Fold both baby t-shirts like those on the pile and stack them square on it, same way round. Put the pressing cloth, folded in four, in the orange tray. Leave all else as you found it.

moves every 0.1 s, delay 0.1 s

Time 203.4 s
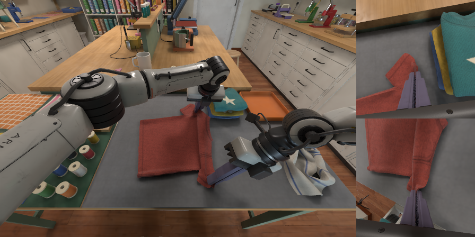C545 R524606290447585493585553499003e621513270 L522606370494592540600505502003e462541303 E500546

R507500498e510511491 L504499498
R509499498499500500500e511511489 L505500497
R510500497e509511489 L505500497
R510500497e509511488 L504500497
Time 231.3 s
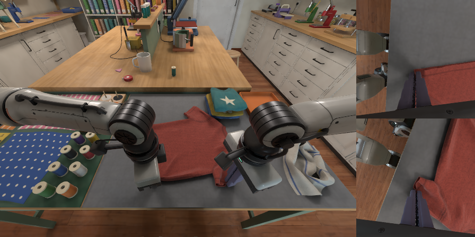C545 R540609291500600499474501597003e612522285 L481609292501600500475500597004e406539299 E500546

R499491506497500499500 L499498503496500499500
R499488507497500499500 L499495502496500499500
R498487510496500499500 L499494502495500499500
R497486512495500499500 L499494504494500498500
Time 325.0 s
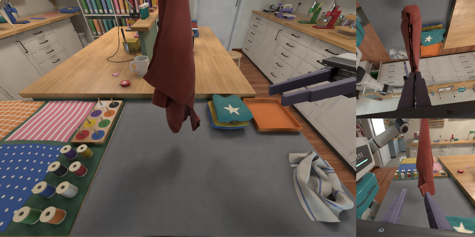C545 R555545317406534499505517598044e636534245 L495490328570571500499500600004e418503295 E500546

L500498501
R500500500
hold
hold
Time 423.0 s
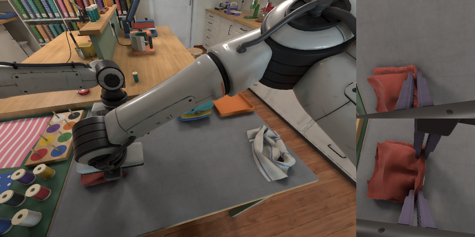C545 R455607300480595524596514525008e536514299 L449608325488599490596514525008e395527291 E500546

R498484498500500499500 L497483501500500499500
R499478499 L499478500500500498500
R499474500500500499500 L499474500
R499472501500500498500 L499472501500500498500
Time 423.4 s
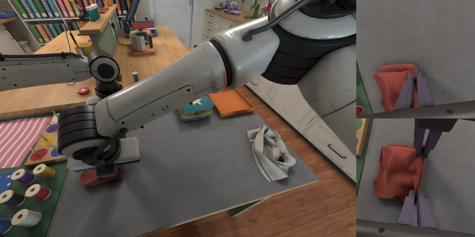C545 R454599299481595523596513525008e537510298 L448599326490599490596512525008e393524289 E500546

R500469500501500497500 L500469501500500498500e498486495
R500466500501500497500 L500466501501499498500e498484494
R502465500501499497500 L501464501501499498500e498485494
R505464503501498497500 L502464502501498497500e499487495
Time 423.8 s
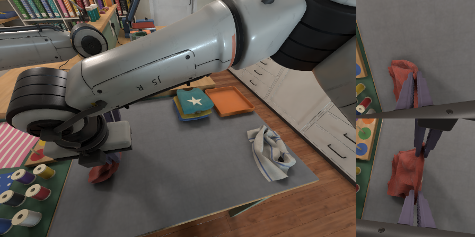C545 R454585299485596524596509525008e537504295 L448585326493599491596509526008e392518287 E500546

R508464505500496497500 L505465503501496497500e502487497
R512465507500494497500 L507465505500494497500e505487499
R515467508501492497500 L509466506500493497500e508487501
R516469510501492497500 L510469507501491497500e507488500
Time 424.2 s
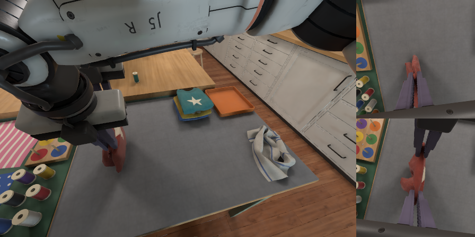C545 R459570302488596524595504532008e542498294 L450570328498600492595504532008e394512286 E500546

R517474510501492497500 L510474507502491497500e506490500
R518478511502491497500 L510478508502491497500e506491500
R520482513502490496500 L510482509502490497500e506492501
R521483514502489496500 L512483510502488496500e506493501
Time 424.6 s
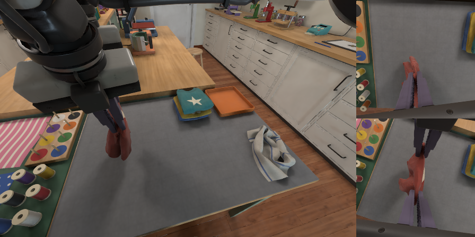C545 R466558307488596525589499545008e550495294 L454558331504600494589499545008e397508287 E500546

R523484517502487496500 L513484511502487496500e507493501
R525485519503486496500 L514485512503486496500
R526486520503486496500 L516486513503486496500
R527487521503486496500 L516487513503485496500
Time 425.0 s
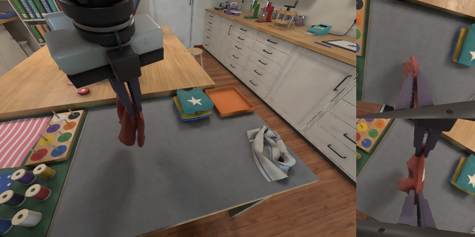C545 R477551314489596526579492561008e560495294 L460551336510599499578492562008e400505287 E500546

R527489523503485496500 L517488513504485496500
R527490524504485496500 L517489513504485497500
R526491524504485496500 L517491513504485497500
R525492524504485497500 L517492514505485497500
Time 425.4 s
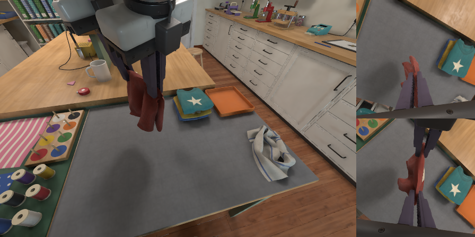C545 R489546324488595529562485577008e571498295 L468546341515599507562485577008e405502289 E500546

R524494524504486497500 L517494514505486497500e510491501
R524495524505487497500 L518496513504486497500
R525496524505487497500 L519496513505486497500
R525496524505486498500 L519496514505486497500
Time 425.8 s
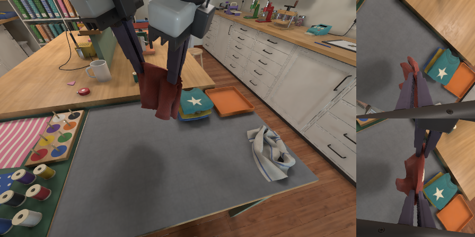C545 R499544335486594532544477587008e580501295 L476544347516597517543477587008e410499289 E500546

R525496525505486498500 L520496514505487498500
R525497526506487498500 L521496514506487498500
R525497527506487498500 L522497514506487498500
R524497526506487498500 L521497515506487499500e523491502
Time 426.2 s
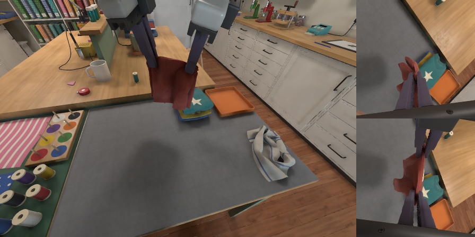C545 R510542346481591536525469592008e589506294 L485542353515595529524468592008e417497291 E500546

R523497527506487499500 L520497516506487499500e524491501
R521498528506488500500 L519497516506487499500e524494502
R518498528506488499500 L517499517506488499500e524496503
R515499529506488499500 L515499519507488500500
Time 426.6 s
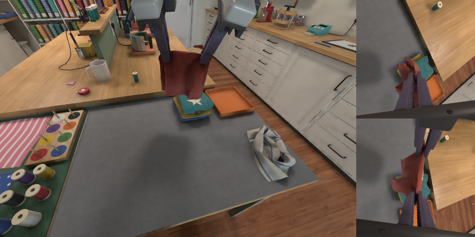C545 R520541358475588540507461592008e595510293 L493541360509592539506461592008e428494292 E500546

R511499530506489500500 L511499520507489500500
R509500530507490500500 L509499520506490500500
R506500530507491500500 L507500522506491500500
R505500530506491501500 L506500522506491500500
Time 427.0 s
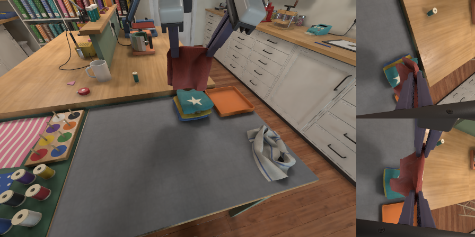C545 R525541371469585543492452588008e595514294 L498541369502588548491452588008e438494293 E500546

R503500529506492501500 L504500522506492501500
R502500526506494501500 L503500521506494501500
R502499523505495501500 L503500518505495501500
R501500520504496501500 L502500516504496501500
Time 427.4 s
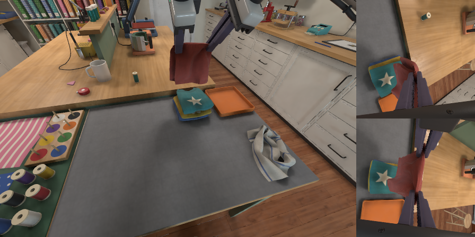C545 R526541384462580546483445582008e591517297 L500541379495583555483445582008e447497295 E500546

R501501517504497500500 L501500514504496501500e514502500
R500500513503498500500 L501499511503497500500
R500499507 L501499505502499500500
L500500502
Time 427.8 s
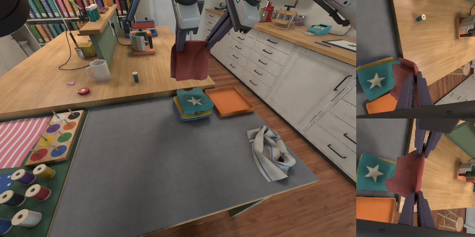C545 R527541390460578547480442579008e589518299 L501541384492581558480442579008e451498295 E500546

R500500500501500500500
hold
hold
hold
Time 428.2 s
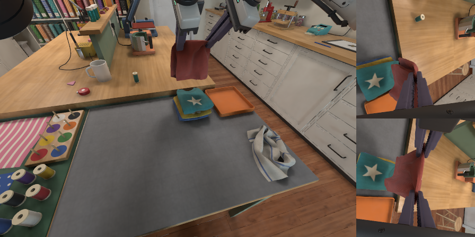C545 R527541391460578548480441578008e589518298 L501541384492581558480441578008e451498295 E500546

hold
hold
hold
hold
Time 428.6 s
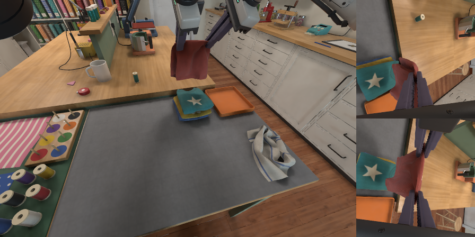C545 R527541391460578548480441578008e589518298 L501541384492581558480441578008e451498295 E500546

hold
hold
hold
hold
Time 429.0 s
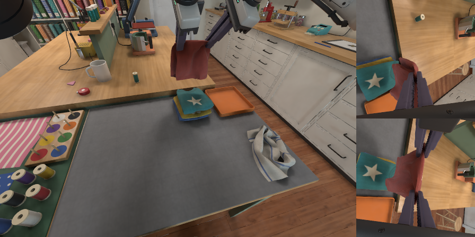C545 R527541390460578548480441578008e589518298 L501541384492581558480441578008e451498295 E500546

hold
hold
hold
hold
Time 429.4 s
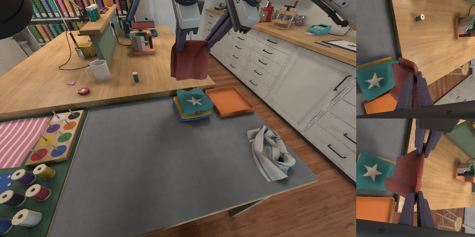C545 R527541390460578548480441578008e589518298 L501541384492581558480441578008e451498295 E500546

hold
hold
hold
hold
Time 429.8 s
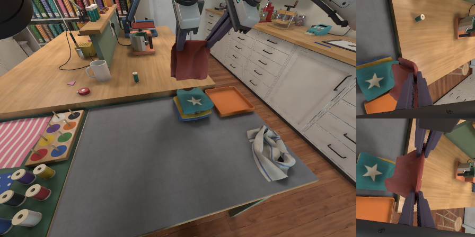C545 R527541390460578548480441578008e589518298 L501541384492581558480441578008e451498295 E500546

hold
hold
R499500504500499501500 L499500503501499500500
R499501509501499501500 L498501507
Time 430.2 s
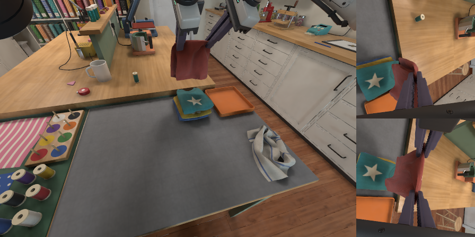C545 R527541391460578548480441578008e588518299 L501541384492581559480441578008e451498295 E500546

R498502511 L498502510502500500500
R498503512502500500500 L498503512502500500500
R498504514503500501500 L497504514503500500500
R498506515504500501500 L498506515503500501500
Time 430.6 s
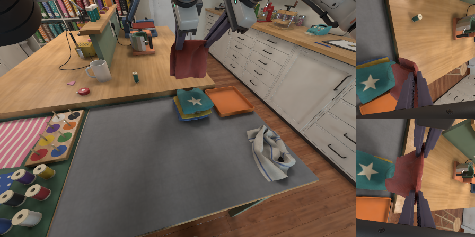C545 R526542396458576549480440577008e585519300 L500542389492579560480439577008e453501296 E500546

R498507516504500501500 L498508515503499501500
R498509515504500501500 L498509514504499501500
R498510513504500501500 L497509513505500501500
R498510511504500500500 L497511511504500501500
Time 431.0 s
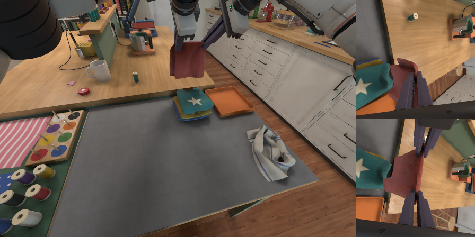C545 R525546402457573553481435574008e583522302 L499545395490576564480435573008e454504298 E500546

R498513509504500501500 L498513510504500501500
R499516508504500501500 L499516508504500501500
R500518506503500501500 L499518506503500501500e496503501
R499518503503500501500 L499518503503500500500
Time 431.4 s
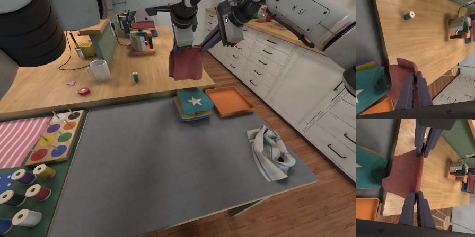C545 R524552406456569557481431570008e584527302 L498552399489572568482431570008e453507299 E500546

R500517498503500501500 L500516498504500500500
R502516494503500501500 L501516493503500501500
R503516490503500500500 L503515490503500501500
R504515487503500500500 L503515488
